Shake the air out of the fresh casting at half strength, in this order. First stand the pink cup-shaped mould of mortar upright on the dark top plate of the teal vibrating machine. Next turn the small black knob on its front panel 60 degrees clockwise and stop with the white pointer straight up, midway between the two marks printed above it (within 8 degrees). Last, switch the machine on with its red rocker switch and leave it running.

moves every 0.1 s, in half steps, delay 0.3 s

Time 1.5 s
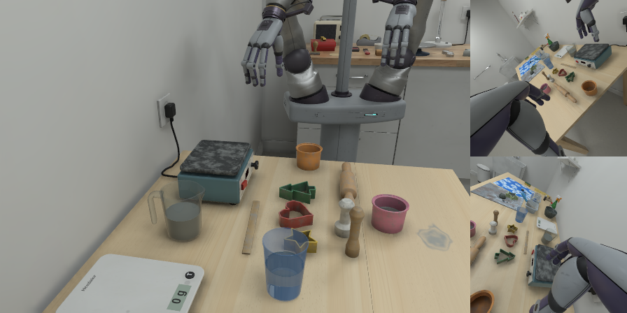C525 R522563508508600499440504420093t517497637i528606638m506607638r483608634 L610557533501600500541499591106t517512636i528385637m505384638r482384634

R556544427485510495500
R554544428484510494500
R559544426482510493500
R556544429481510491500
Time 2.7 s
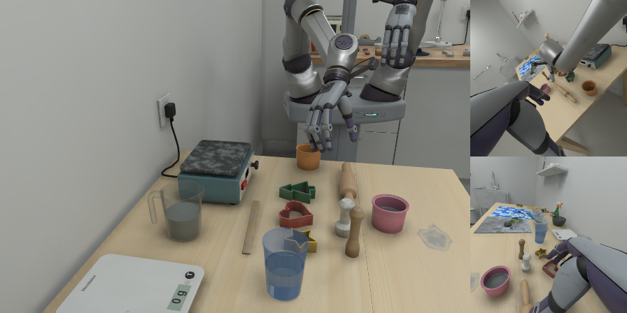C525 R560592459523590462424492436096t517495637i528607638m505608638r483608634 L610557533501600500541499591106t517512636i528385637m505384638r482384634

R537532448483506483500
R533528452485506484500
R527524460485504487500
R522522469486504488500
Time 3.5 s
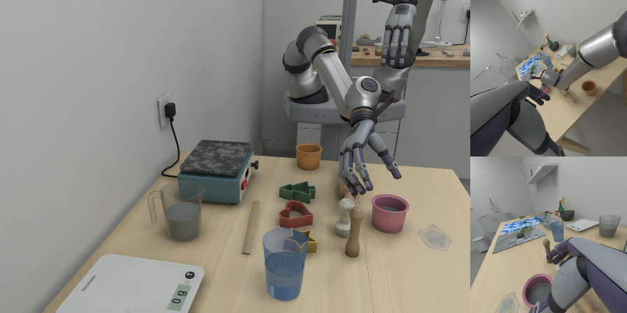C525 R577605437538570440418496444096t517495637i528607638m506608638r483608634 L610557533501600500541499591106t517512636i528385637m505384638r482384634

hold
R502518494
R506538487500498500500t500502500i500498500m500498500r500498500
R509548484t500504501m500499500
R509542484t500502500m500498500
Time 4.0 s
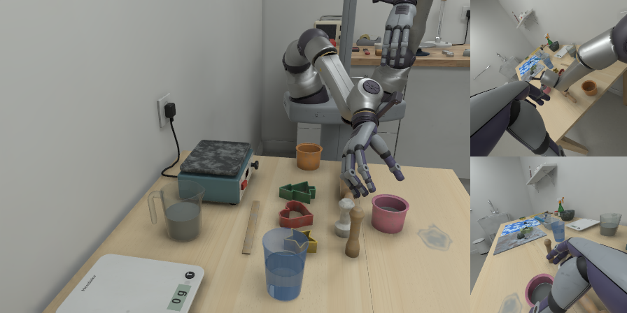C525 R578605436538570439417496444096t517495637i528607638m505608638r483608634 L610557533500600500541499591106t517512636i528385637m506384638r482384634

R509540487t500504500i500498500
R508534488t500499500i500499500
R506526490
R504520493t500498500i500501500
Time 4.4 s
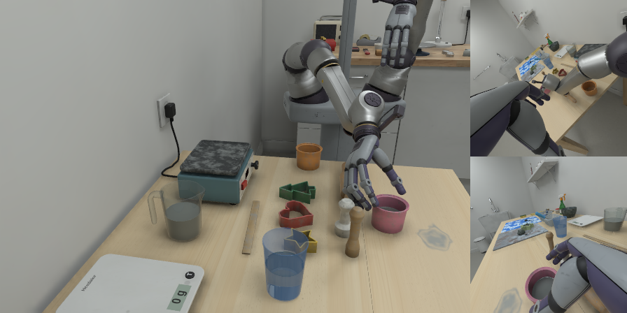C525 R580613433539570440418496443092t517498637i527606638m505606638r483606634 L610557533501600500541499591106t517512636i528385637m505384638r482384634

R503512497
hold
hold
Rt500501500i500498500m500497500r500497500
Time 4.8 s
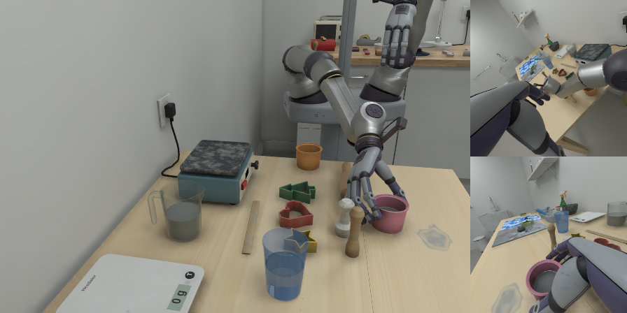C525 R581619431539570440418496443092t517497637i527605638m506606638r483606634 L610557533501600500541499591106t517512636i528385637m506384638r482384634

Rt500507500i499492500m500492500r501492500
Rt500510500i499488500m500488500r501488500
Rt500510500i499489500m500488500r501488500
Rt500509500i499489500m500488500r501488500
Rt500509500i500501500m500495500r501490500
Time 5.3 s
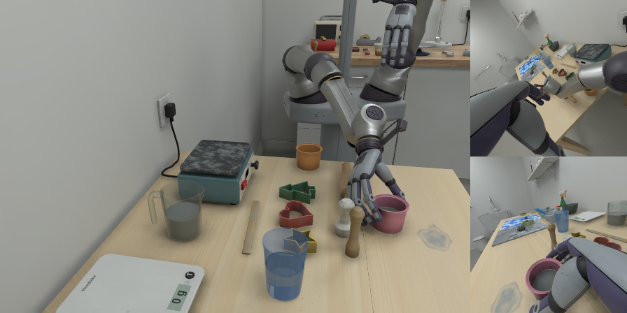C525 R581620431539570439418496443087t517500637i527603638m506602638r484603634 L610557533500600500541499591106t517512636i528385637m505384638r482384634

Rt500498500i500501500m500500499r500496500
Rt500502500i500499500m500501500
Rt500505500i500494500m500498500
Rt500511499i499492499m500495499r500499500
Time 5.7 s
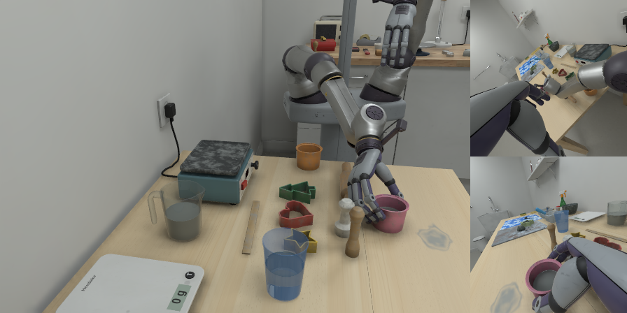C525 R581620431539570439418496443064t517510637i526591638m506589638r485588634 L610557533500600500541499591106t517512636i528385637m506384638r482384634

hold
Rt500511499i499492499m500493499r500495500
Rt500510499i499492500m500493500r501494500
Ri499492500m500493500r501494500
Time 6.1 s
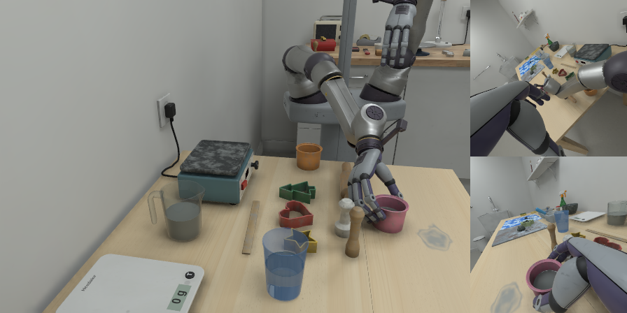C525 R581620431539570439418496443061t517512637i526589638m505589638r485587634 L610557533500600500541499591106t517512636i528385637m506384638r482384634

Rt501509499i500493500m500493500r500495500
R498496499t501507499r500495500
R498480499t501505500i500497500r500496500
R498462499498498499500t500503500i500499500r500497500
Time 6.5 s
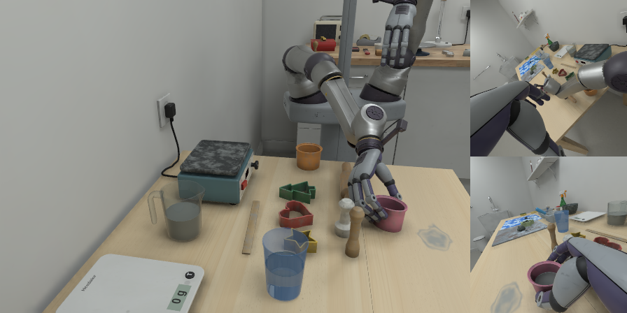C525 R581620431539570439418496443047t516519637i525582638m505583637r486581634 L610557533500600500541499591106t517512636i528385637m506384638r482384634

R496440502498494499500t500501500
R490432505500488500500t500501500i500501500m500498500
R481430507500478500500t501500500m500499500
R470440511501468498500
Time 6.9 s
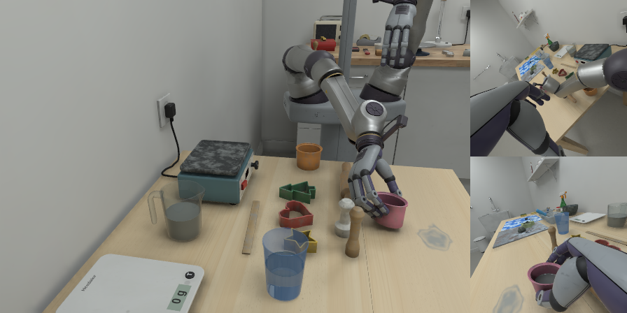C525 R581616430539569439418496443043t516520637i525580638m505580638r486576634 L610557533500600500541499591106t517512636i528385637m505384638r482384634

R456444517501462498500
R445448524500462500500t500501500
R429456533500468500500
R419460541500474500500
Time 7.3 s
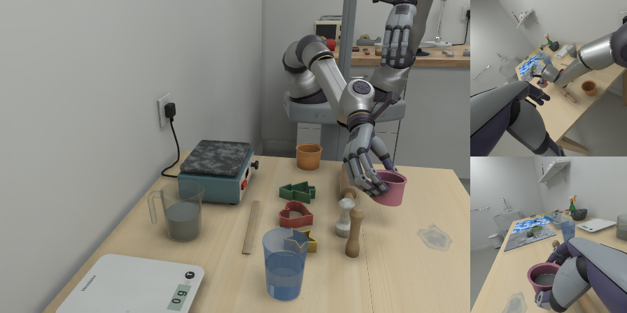C525 R577602432548569446428496431046t517518637i525581638m505580638r486576634 L610557533500600501541499591106t517512636i528385637m506384638r482384634

R411466545500482500500
R408472548501488498500
R409478551501492498500
R410480549500496500500t500502500
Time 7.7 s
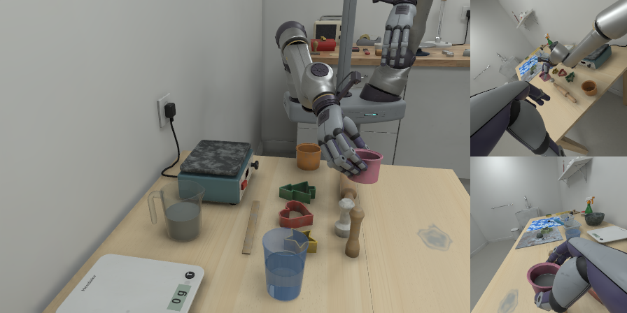C525 R564593439559569459446496416048t517516637i525581638m505580638r486576634 L610557533500600501541499591106t517512636i528385637m506384638r482384634

R413484549500502500500
R409486551500504500500
R411490550500508500500
R410492552500510500500
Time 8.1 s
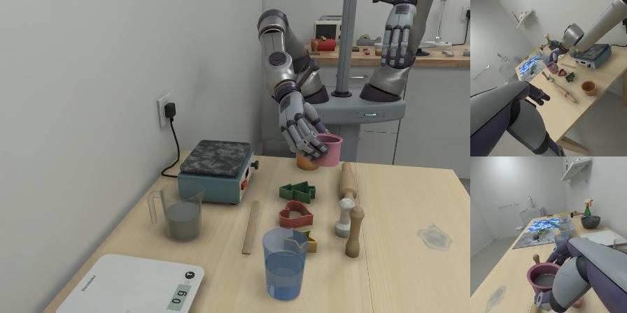C525 R544587449562569463452496413048t517516637i525581638m506580638r486576634 L610557533500600501541499591106t517512636i528385637m506384638r482384634

R411492550502512501500
R409496551502512501500
R416500549500512500500
R416504549500514500500
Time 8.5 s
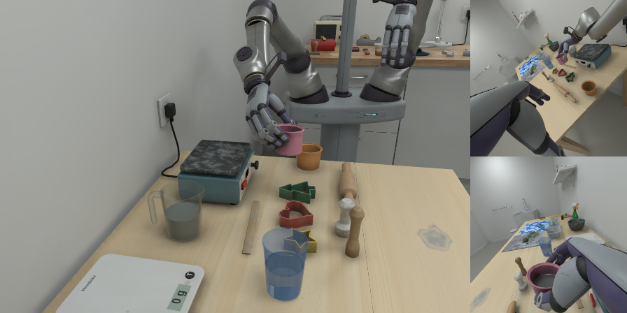C525 R524585459560569459447496415048t516516637i525581638m505580638r486576634 L610557533500600501541499591106t517512636i528385637m505384638r482384634

R422506544500514500500
R429508539502512501500
R437506536502510501500
R444506534500510500500
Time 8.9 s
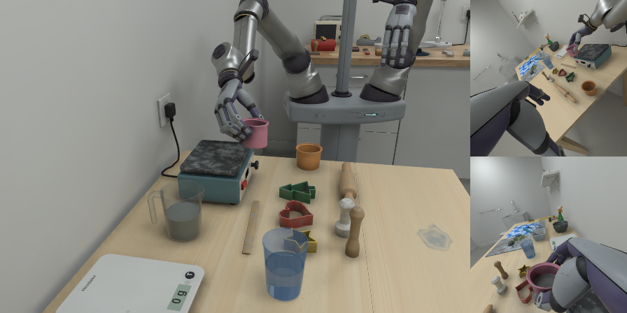C525 R505585470556569454439496421048t516516637i525581638m505580638r486576634 L610557533500600501541499591106t517512636i528385637m505384638r482384634

R448508529500510500500
R455508524500510500500
R470516516
R481522510
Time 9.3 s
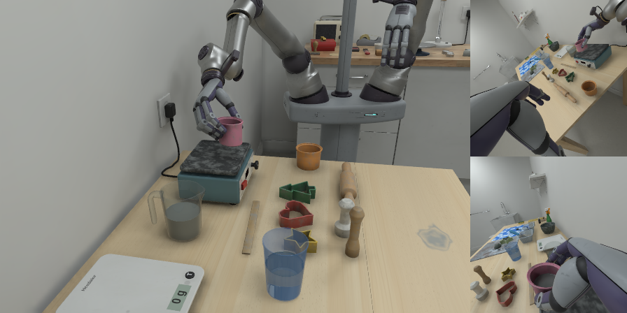C525 R490586477552569449433496426048t516516637i525581638m505580638r486576634 L610557533500600501541499591106t517512636i528385637m505384638r482384634

R492518503
hold
hold
hold
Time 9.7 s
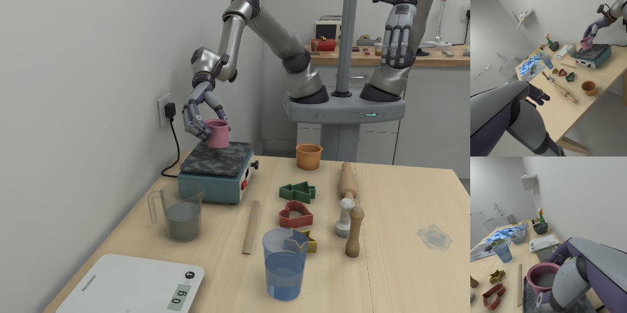C525 R483590481549569447429496429048t516516637i525581638m506580638r486576634 L610557533500600501541499591106t517512636i528385637m506384638r482384634

hold
R500510500
R500520500
R500526500
R502526501
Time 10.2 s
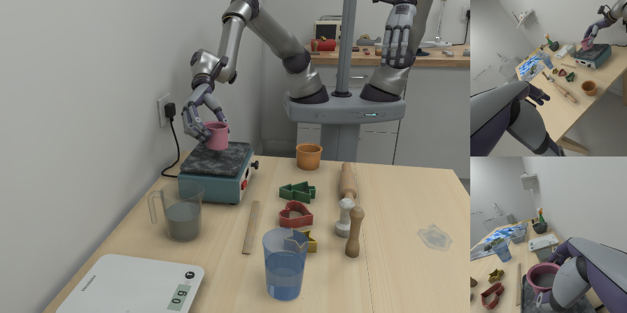C525 R483590481549569447429496429048t516516637i525581638m505580638r486576634 L610557533500600500541499591106t517512636i528385637m506384638r482384634

R502524501
R500516500
R500510500
hold
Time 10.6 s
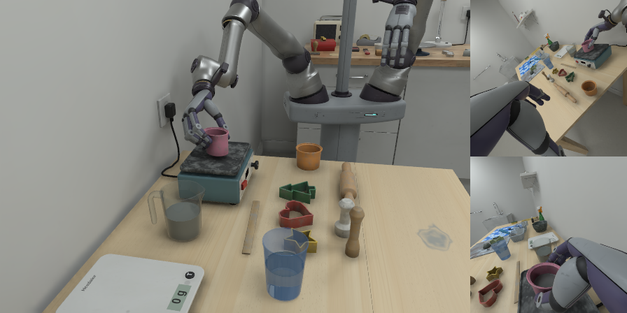C525 R483596481549569447429496429048t516516637i525581638m505580638r486576634 L610557533500600500541499591106t517512636i528385637m505384638r482384634

hold
hold
Rt500502500m500499500
Rt500501500m500499500
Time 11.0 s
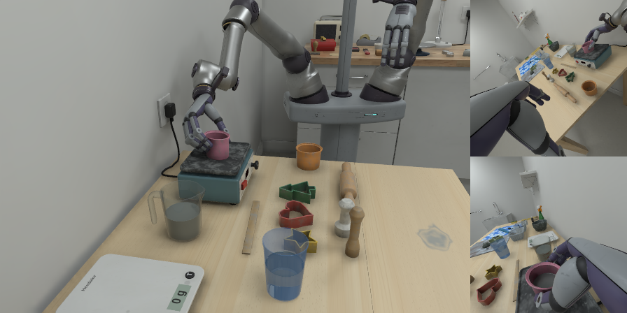C525 R483598481549569447429496429049t517515637i525581638m506580638r486576634 L610557533500600500541499591106t517512636i528385637m505384638r482384634

Rt500500499i500501500m500501500r500501500
Rt500499500i500502500m500502500r500502500
Ri500503500m500502500r500502500
Rt500499500i500503500m500502500r500503500
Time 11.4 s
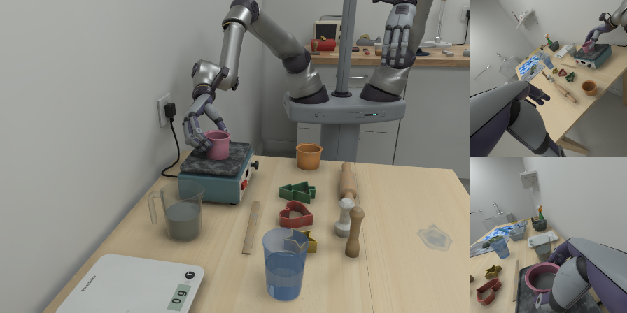C525 R483598481549569447429496429051t517513637i525581638m506581638r486576634 L610557533500600500541499591106t517512636i528385637m506384638r482384634

Rt500494500i501509500m500512499r499511500
Rt500488499i501514500m500519499r498522499
R500500500500498500500t500485499i502517500m500519499r498519500
Rt500492500m500511500r499515499
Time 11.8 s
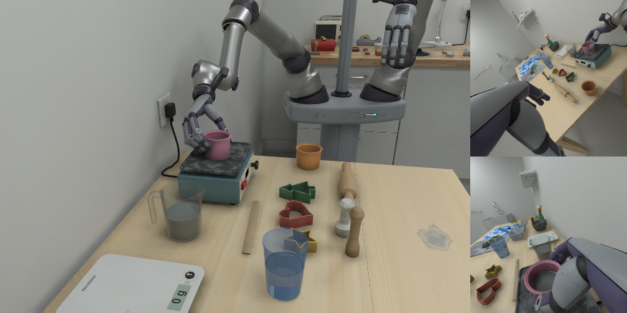C525 R483598481549569447429496429057t517511637i525584638m505584638r486579634 L610557533500600500541499591106t517512636i528385637m505384638r482384634

Rt500499500m500503500
hold
R496492502t500496500i501506500m500505500r499507500
R492476506t500492500i501509500m500508500r499508500
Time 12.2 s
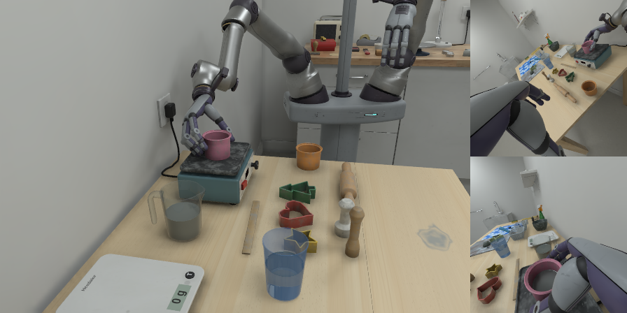C525 R483598481550569448430496429089t517497637i527601638m505604638r484601634 L610557533500600500541499591106t517512636i528385637m505384638r482384634

R490460512i501506500
R486450517499502502500i500503500r500503500
R484446518
R486446517499502502500
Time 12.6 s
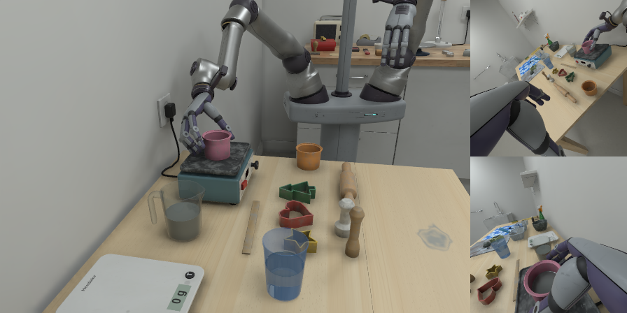C525 R482596482550569448430496429098t517494637i528608638m505608638r483609634 L610557533500600500541499591106t517512636i528385637m505384638r482384634

R490460512
R495482506
hold
R500500500
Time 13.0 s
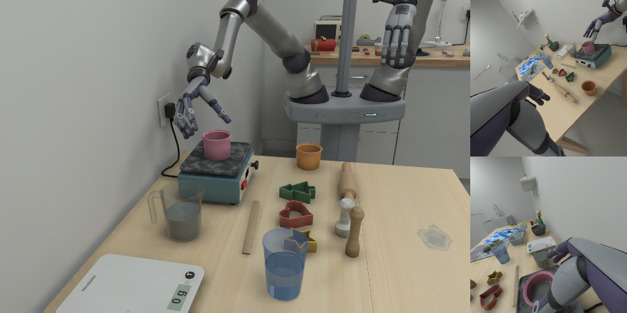C525 R479585485548569446429495430105t517491637i528611638m505612638r483612634 L610557533500600501541499591106t517512636i528385637m506384638r482384634

hold
Rm500499500
Ri500501500m500486500r501492501
Rt500498500i500502500m500455491r503471499
Rt500497499i500502499m500441479r505435479
Rm500445465r505432462
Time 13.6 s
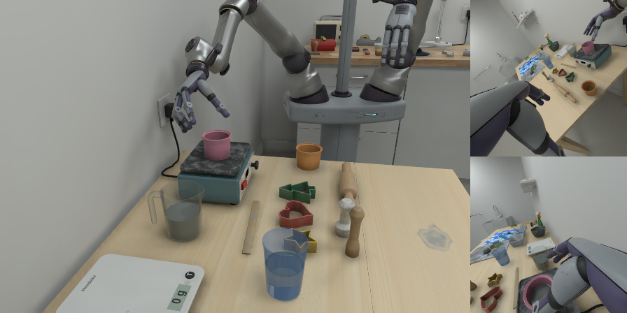C525 R478582486548569446429495430105t517491637i528611638m505612638r483612634 L610557533500600500541499591106t517512636i528385637m505384638r482384634

Ri500501500m500469473r503453460
Rr501482476
Rm500495491r500495490
Rr500498494
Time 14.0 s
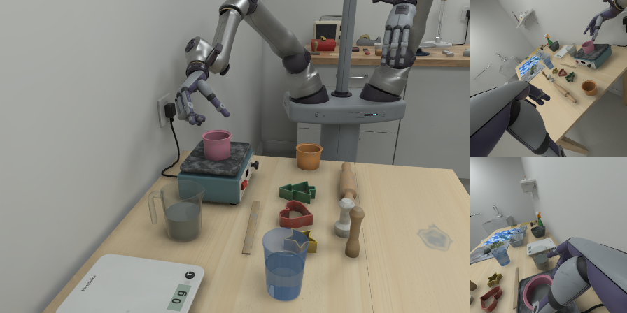C525 R478582486548569446429495430078t517489636i528614638m505551618r488550617 L610557533500600500541499591106t517512636i528385637m506384638r482384634

R506496500502500507500t500510501i500495501m500498496
R515492497505496515500t500515501i499489500
R525488495510492522500t500515500i499488500
R531486495515492529500t499512500i499489500
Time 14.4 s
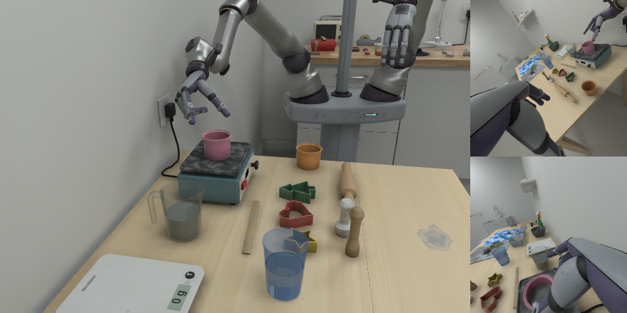C525 R478582486548569446429495430071t517488636i528614638m506537599r489531591 L610557533500600500541499591106t517512636i528385637m506384638r482384634

R535482496517492533500t500512500i499489500
R538484496517490533500t500515500i499488500
R536488495518490531500t500513500i499489500
R534490495518490529500t500503500i499489500
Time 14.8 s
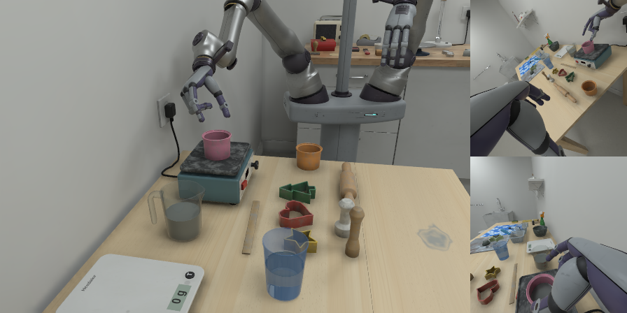C525 R482581486539579453433489426048t517505637i527601638m505536598r489531589 L610557533501600500541499591106t517512636i528385637m506384638r482384634

R532494496518488529500t500501500i500495500
R532498496520488528500t500501500i500495500
R534502495522488530500i500497500
R534506495523488528500t500499500i500498500
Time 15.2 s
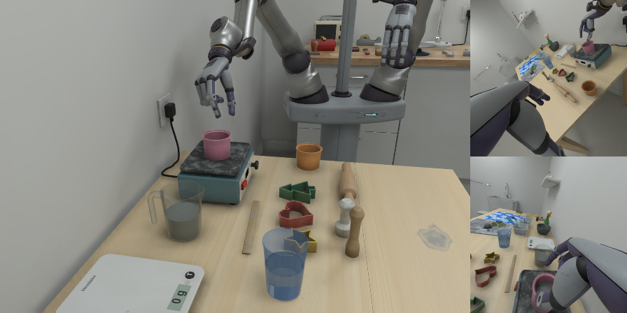C525 R489578485521592466442483420026t517519637i526587638m506536598r489531589 L610557533501600500541499591106t517512636i528385637m505384638r482384634

R532506493523488528500t500506499i499492498m500499498r500499498
R531512492525488527500t500502500i500499500m500500501r500500499
R528514492526488528500t500506499i499494499m500500499r500500499
R528518495527488526500t500499501i500503501m500500501r500500501
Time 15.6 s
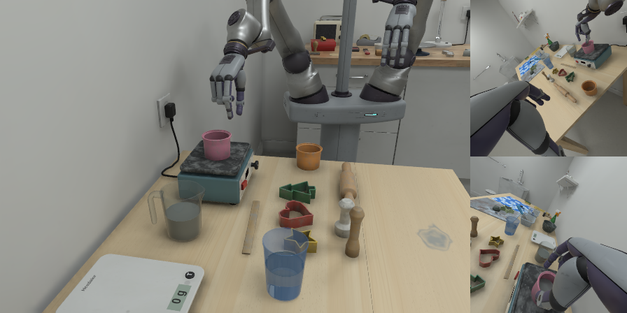C525 R495579485502598482453485413024t517519637i525582638m505536598r489531589 L610557533501600500541499591106t517512636i528385637m506384638r482384634

R525522495527490526500r500500501
R524526494529490525500m500500501
R524530494530490523500t500499500
R521532494530490523500
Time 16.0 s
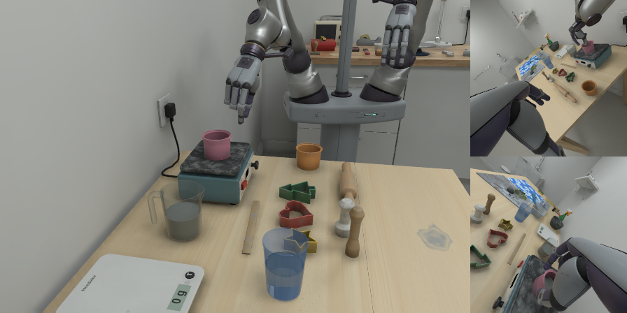C525 R501581485483598500464494407017t517523636i525577638m506536598r489530587 L610557533501600500541499591106t517512636i528385637m506384638r482384634

R521534494530492523500
R521536494531492522500
R520538496531492522500
R520540496531492522500
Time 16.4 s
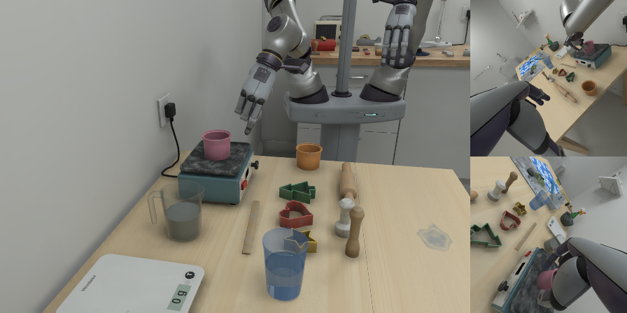C525 R505587484464591519471509405021t516521637i525580638m505536599r489530588 L610557533501600500541499591106t517512636i528385637m506384638r482384634

R521542494531492522500
R522542496533492520500
R522544496533492520500
R524546497533490520500
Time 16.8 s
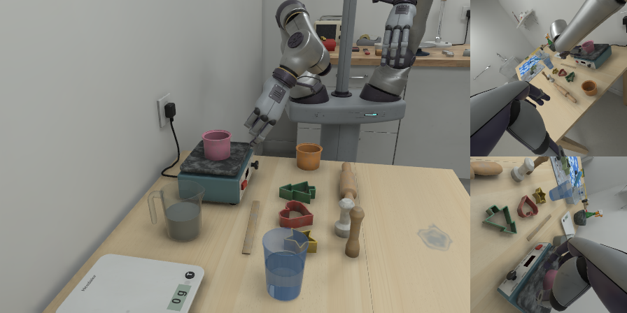C525 R509595484449578537473526407021t516521637i525580638m506536599r489530588 L610557533501600500541499591106t517512636i528385637m505384638r482384634

R524546497531488519500
R521544497527488518500
R520544499524488515500
R518538500521488513500
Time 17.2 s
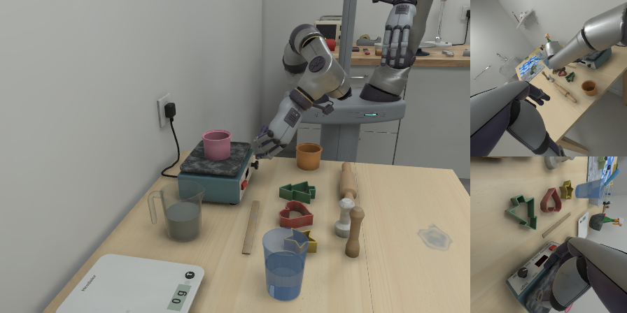C525 R513603484435558549474544414021t516521637i525580638m505536599r489530588 L610557533501600500541499591106t517512636i528385637m506384638r482384634

R516534500518488510500
R514528502515490507500
R511522502512492505500
R506512500
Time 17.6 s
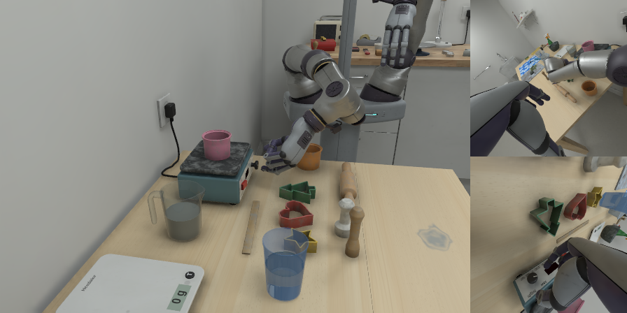C525 R517612484425541552476556421021t516521637i525580638m505536599r489530588 L610557533501600500541499591106t517512636i528385637m505384638r482384634

hold
hold
hold
hold
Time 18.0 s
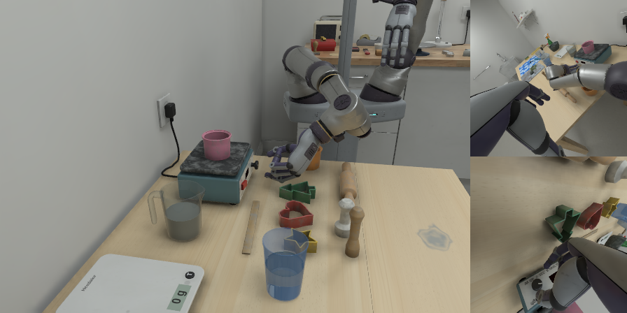C525 R519616484420533551478562424021t516521637i525580638m505536599r489530588 L610557533501600500541499591106t517512636i528385637m506384638r482384634

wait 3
R488504505501502498500
R477508512
R470508516501502498500
R471506518t500504500i500496500
R474508515t500505499i499496499m500500499r500500499
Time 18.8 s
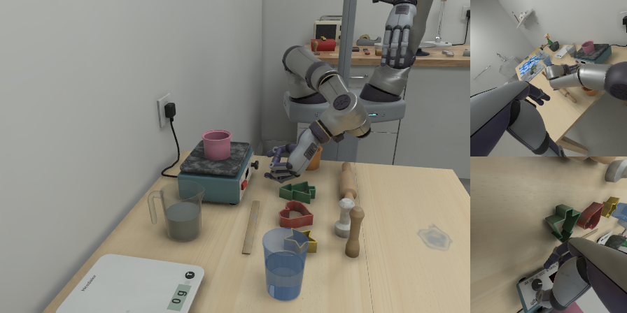C525 R518616484421534551478562425021t516521637i525580638m506536599r489530588 L610557533500600500541499591106t517512636i528385637m506384638r482384634

R480506511t501511498i499489498m500499496r500499496
R488504505t500502500i500498500m500501500r500501500
Rt500506499i499493499m500499498r500500498
Rt499496501i500505501m500501502r500501502
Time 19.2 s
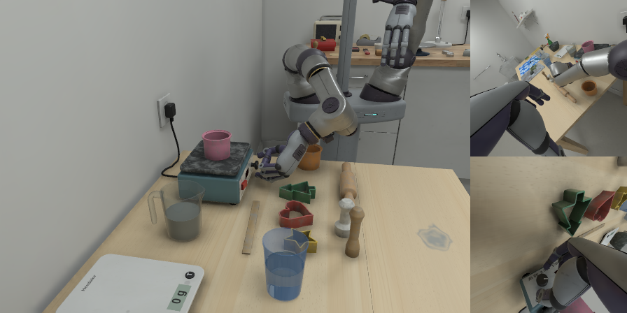C525 R512618488422534552477563425017t516524637i525578638m505536598r489530588 L610557533500600501541499591106t517512636i528385637m505384638r482384634

Rt500500501i500500501
Rt500497501i500498501r500500502
Rm500500501
Ri499494500
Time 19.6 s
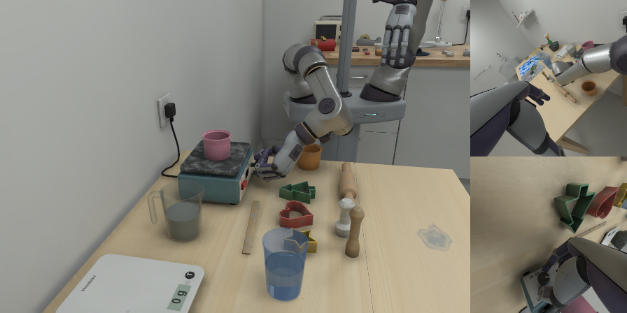C525 R510619488422534552477562425008t517529636i524572637m506536597r489531586 L610557533500600500541499591106t517512636i528385637m505384638r482384634

Ri499494500
Ri499494500
Rt500505499i500496498m500500499
Rt501512498i499490496m500499496r500499496
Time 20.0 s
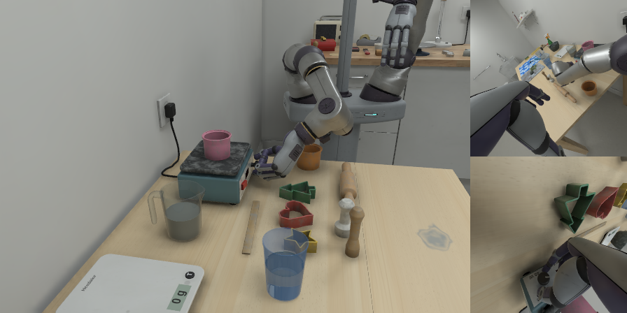C525 R510619488422534552477563425010t517526637i524569638m505537599r489531588 L610557533500600500541499591106t517512636i528385637m505384638r482384634

Rt502518496i499483493m500498495r500498495
Rt502520494i499479491m500498495r500499495
Rm500498495r500499495
Rt502519494i498478491m500498495r500499495
